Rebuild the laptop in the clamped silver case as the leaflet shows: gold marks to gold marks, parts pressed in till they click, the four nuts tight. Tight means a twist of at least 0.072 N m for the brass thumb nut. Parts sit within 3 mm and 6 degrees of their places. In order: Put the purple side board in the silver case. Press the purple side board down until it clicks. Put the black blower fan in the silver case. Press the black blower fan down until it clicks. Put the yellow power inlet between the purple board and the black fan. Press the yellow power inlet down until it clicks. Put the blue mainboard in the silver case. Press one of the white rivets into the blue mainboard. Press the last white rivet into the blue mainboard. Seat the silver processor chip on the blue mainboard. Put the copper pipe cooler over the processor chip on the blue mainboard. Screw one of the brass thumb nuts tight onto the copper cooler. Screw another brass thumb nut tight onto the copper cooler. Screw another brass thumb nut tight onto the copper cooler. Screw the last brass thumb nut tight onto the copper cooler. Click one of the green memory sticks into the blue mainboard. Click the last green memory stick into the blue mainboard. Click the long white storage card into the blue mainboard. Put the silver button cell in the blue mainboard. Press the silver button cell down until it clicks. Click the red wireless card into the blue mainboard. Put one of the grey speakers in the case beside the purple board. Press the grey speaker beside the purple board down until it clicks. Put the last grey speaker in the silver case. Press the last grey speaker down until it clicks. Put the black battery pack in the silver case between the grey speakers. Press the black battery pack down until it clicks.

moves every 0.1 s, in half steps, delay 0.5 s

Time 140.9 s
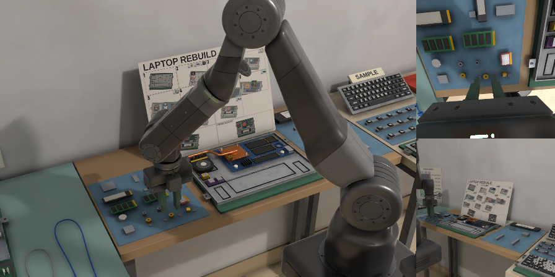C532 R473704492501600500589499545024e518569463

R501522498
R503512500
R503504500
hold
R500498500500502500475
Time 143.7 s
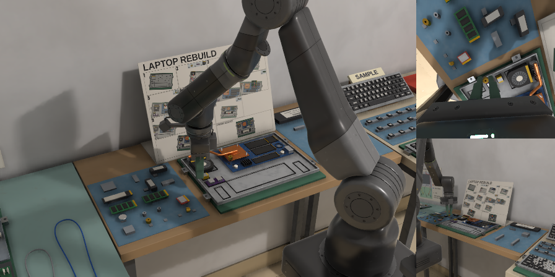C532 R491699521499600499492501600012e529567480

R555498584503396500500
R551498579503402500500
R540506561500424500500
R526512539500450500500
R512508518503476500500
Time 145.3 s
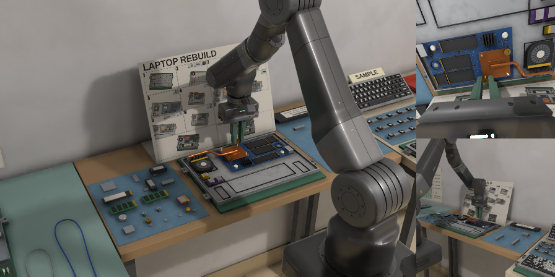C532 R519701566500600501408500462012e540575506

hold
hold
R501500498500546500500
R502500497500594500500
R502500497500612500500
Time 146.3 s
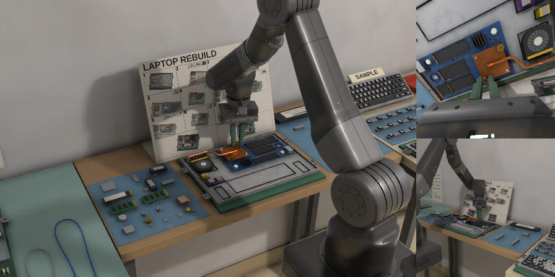C532 R519703566500600500400500495012e539576507

R499500494500612500500
R499500494500612500500
R498500496499612502500
R498500496499612502500
R498500496499612502500
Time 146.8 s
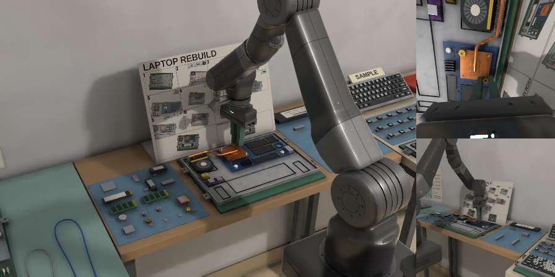C532 R519703566500600500446500584012e539575507

R495500496499612502500
R497500498499612502500
R497500498499610502500
R497500498499610502500
R496500499499612502500
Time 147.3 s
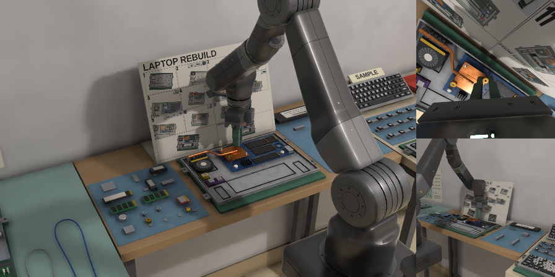C532 R519703566500600501547500588012e539575507

R496500499499612502500
R497500500502612501500
R497500500502612501500
R497500500502612501500
R498500499502612501500
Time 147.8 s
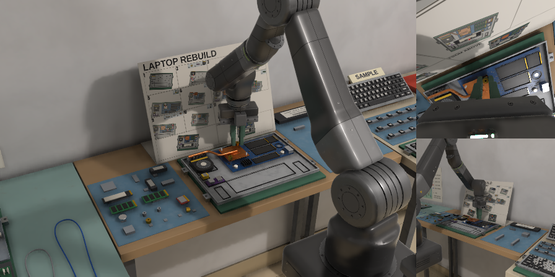C532 R519703566500600500600500504012e539576507

R500500500502612501500
R500500500502612501500
R500500500502610501500
R500500500502610501500
R501500498500604500500
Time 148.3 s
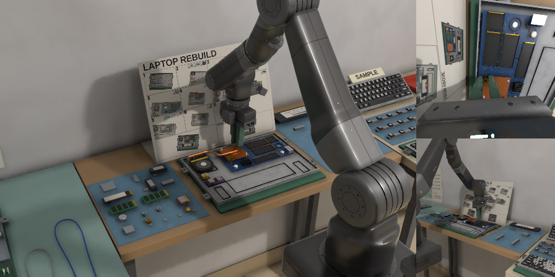C532 R519703566501600500552500415012e539576507

R501500498500566500500
hold
R501500498500504500500
hold
hold
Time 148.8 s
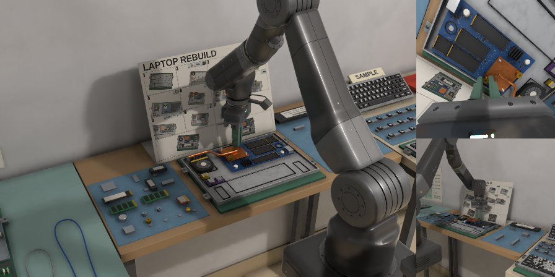C532 R519703566500600500452500412012e539576507

R501500498500500500510
R501500498500500500507
hold
hold
R501498498500490500500
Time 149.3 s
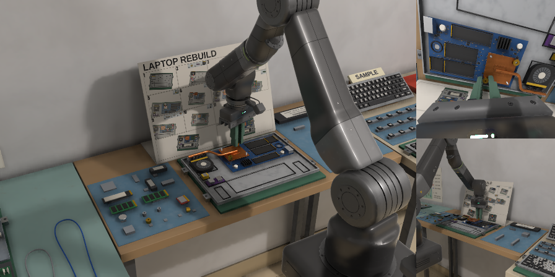C532 R519703566500600500428500430012e539576507

R500498500500450500500
R500498500502406501500
R498500499502386501500
R500498497500382500500
R500498497500382500500
R500498500499382502500
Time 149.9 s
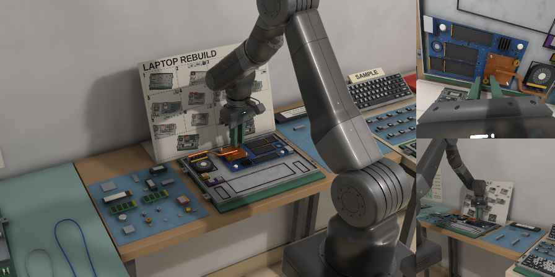C532 R519703566500600499431500428019e539576507

R501498498500382500500
R501500498500382500500
R500498497500382500500
R500498497500382500500
R501498496500382500500
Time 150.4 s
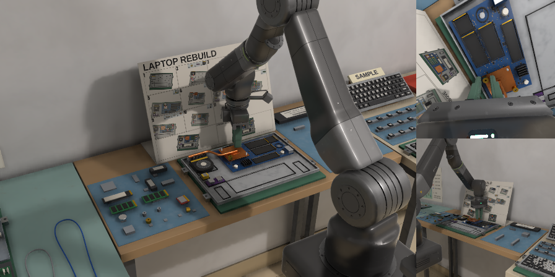C532 R518703566500600500513500401019e539576507

R502500497500382500500
R501498498500382500500
R501498498500382500500
R501498498500382500500
R504500498500382500500
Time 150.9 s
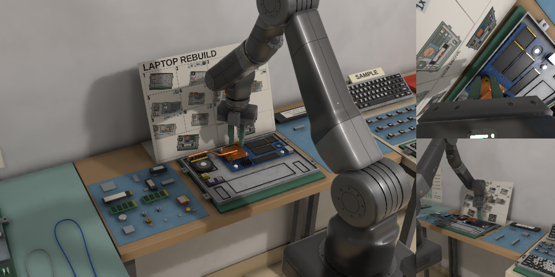C532 R518703566500600500598500478019e539576507

R504498498500382500500
R503498500500382500500
R501498498500382500500
R501500498500382500500
R503498500500382500500
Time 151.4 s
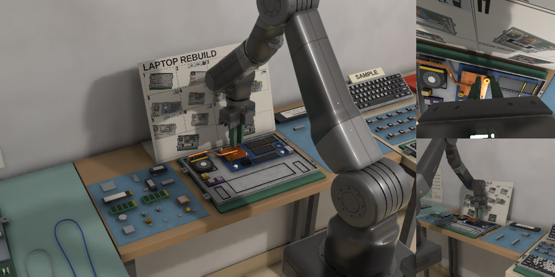C532 R518703566500600500563500578019e539576507

R503498500502382501500
R503498500502382501500
R500498500500382500500
R500498500500382500500
R500500500500388500480
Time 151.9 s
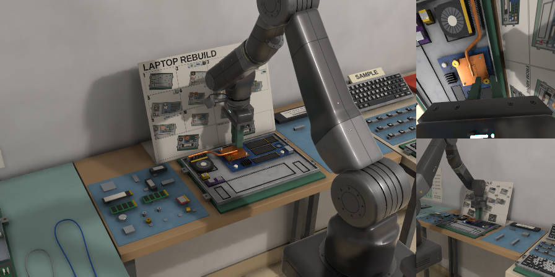C532 R519703566500600500458501591019e539576507

R503498500500418500500
R501498498500460500500
R501498498500526500500
R501500498500584500500
R501500498500608500500
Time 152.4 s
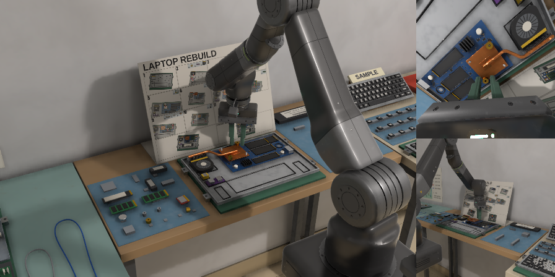C532 R519703566500600500400500502019e539576507

R501500498500612500500
R502500497500612500500
R501500496500612500500
R501500496500612500500
R501500496500612500500
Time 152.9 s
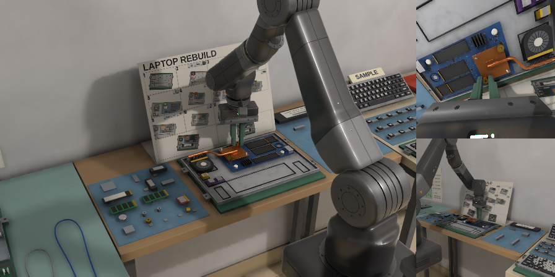C532 R519703566500600500400500494012e539576507

R501500496500612500500
R501500496500612500500
R499500494498612499500
R499500494497612500500
R499500494499610502500
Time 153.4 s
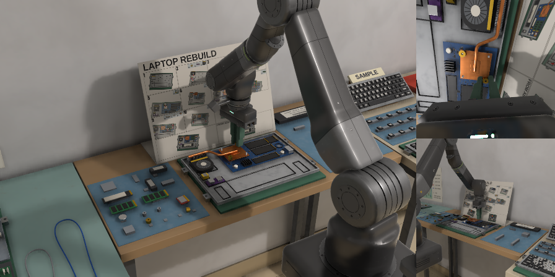C532 R519703566500600500446500584012e539576507

R498500496499612502500
R498500496499612502500
R498500496499612502500
R498500496499612502500
R497500498499612502500
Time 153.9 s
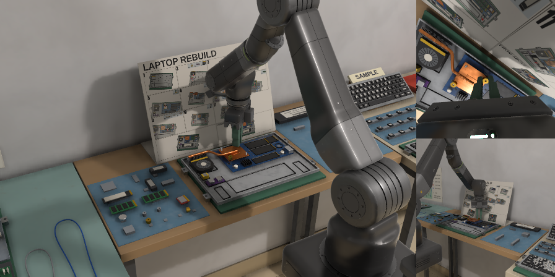C532 R519703566500600500546500589012e539576507

R497500498499612502500
R497500498499612502500
R497500498500612500500
R497500498500612500500
R498500499499612502500
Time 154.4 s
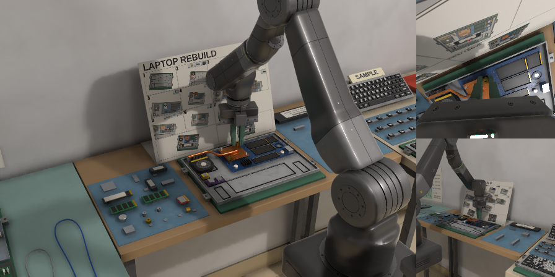C532 R519703566500600500600500504012e539576507

R498500499500610503500
R498500499502610501500
R498500499500612500500
R498500499500612500500
R500500500502604501500
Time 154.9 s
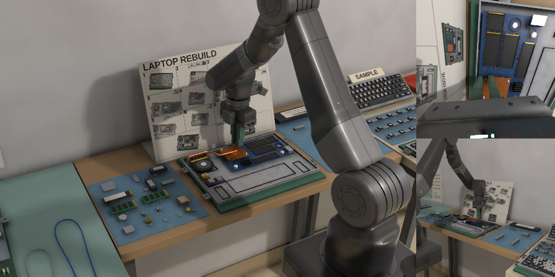C532 R519703566501600500552500415012e539576507

R500500500502566501500
hold
hold
hold
R500500500500500500510
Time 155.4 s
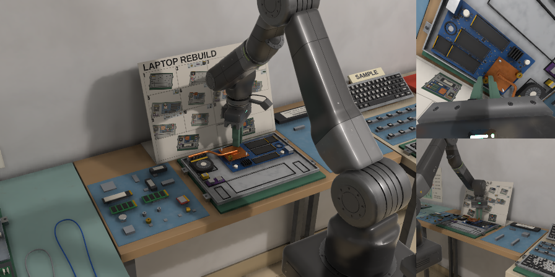C532 R519703566500600499461500408012e539576507

R500500500500500500507
hold
hold
hold
hold
R501496498502472501500
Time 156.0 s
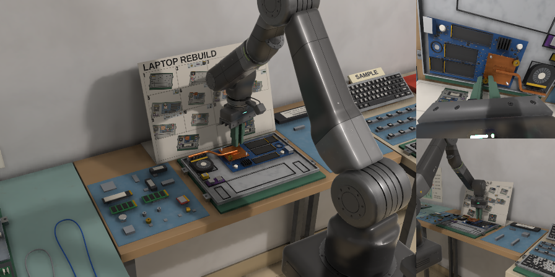C532 R519703566500600500428500430012e539576507

R498498499502426501500
R498498499500394500500
R500498500500382500500
R501498498500382500500
R500500497500382500500
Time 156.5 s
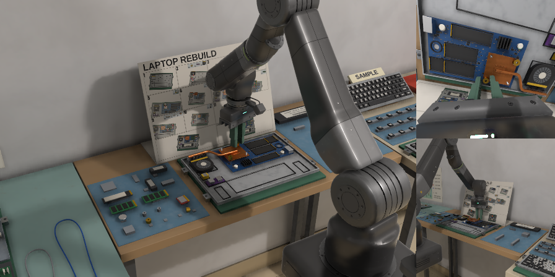C532 R519703566500600500428500430019e539576507

R500500497500382500500
R500498497500382500500
R501498498500382500500
R501498498500382500500
R501500498500382500500
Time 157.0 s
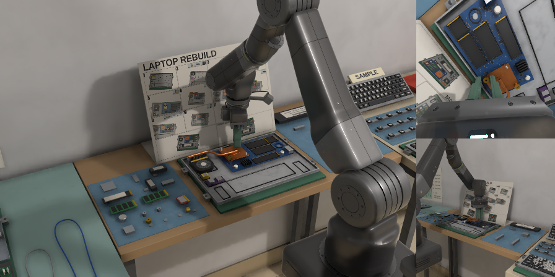C532 R518703566500600500512500401019e539576507

R501498496500382500500
R501498496500382500500
R502498497500382500500
R501500498500382500500
R501500498500382500500
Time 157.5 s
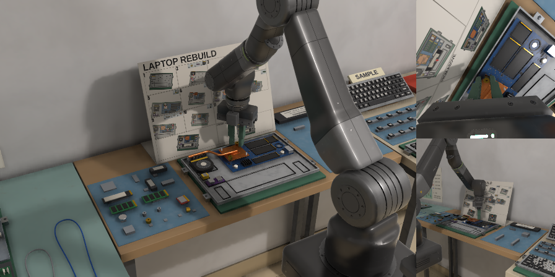C532 R518703566500600500594500467019e539576507

R503498500500382500500
R503498500500382500500
R503498500500382500500
R501500498500382500500
R503498500500382500500
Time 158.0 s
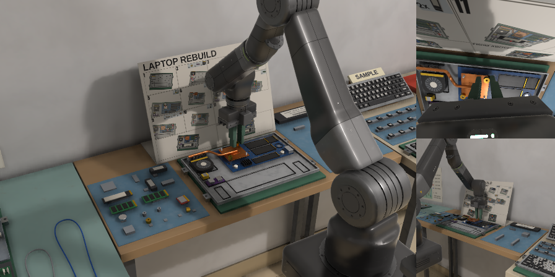C532 R518703566500600500571500570019e539576507

R503498500500382500500
R503498500500382500500
R501500498500382500500
R501500498499382502500
R500498500499382502500
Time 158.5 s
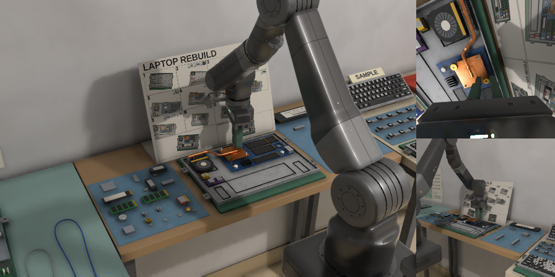C532 R519703566500600500468500595019e539576507

R502498501502402501481
R501498498502436501500
R501498498500492500500
R501498498500558500500
R501498498500598500500
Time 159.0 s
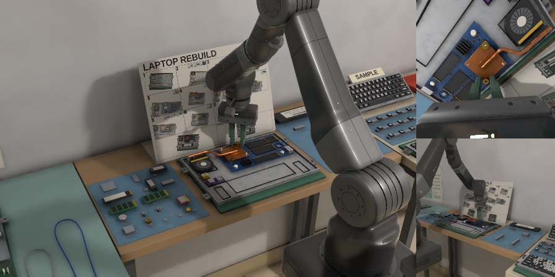C532 R519703566500600500401500513019e539576507

R501498498500610500500
R502498497500612500500
R502498497500612500500
R501498496500612500500
R501498496498612499500
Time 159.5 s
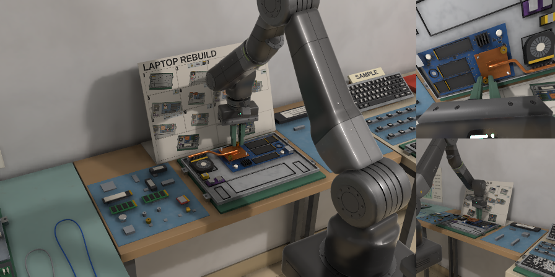C532 R519703566500600500401500484012e539576507

R501498496498612499500
R501498496500612500500
R501498496500612500500
R499498494499612502500
R499498494497612500500
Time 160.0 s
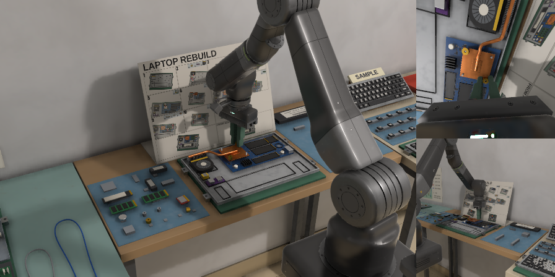C532 R519703566500600500437499577012e539575507

R498498496497612500500
R498498496499612502500
R498498496499612502500
R498498496499612502500
R498498496499612502500
